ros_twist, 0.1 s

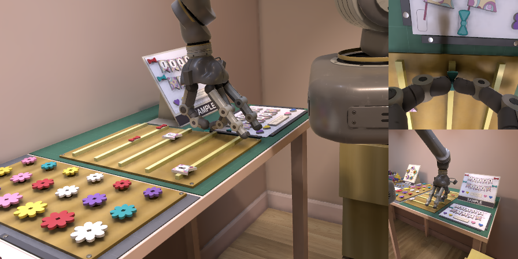R 406 -215 25, -6 1 -100, -94 34 6, 2, tips 0 -15 158, 30 111 167, 0 10 161, -30 112 167. Camera 151 700 321, 29 -91 -30, -96 -28 -9

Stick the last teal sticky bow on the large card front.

twist: {linear: {x: -0.037, y: -0.072, z: 0.078}, angular: {x: 0.00, y: 0.00, z: 0.00}}
gripper: {position: 0.000}
thumb: {thumb_x: 0.000, thumb_y: 0.000, thumb_z: 0.000}
index: {index_x: 0.000, index_y: 0.000, index_z: 0.000}
middle: {middle_x: 0.000, middle_y: 0.000, middle_z: 0.000}
ring: {ring_x: 0.000, ring_y: 0.000, ring_z: 0.000}
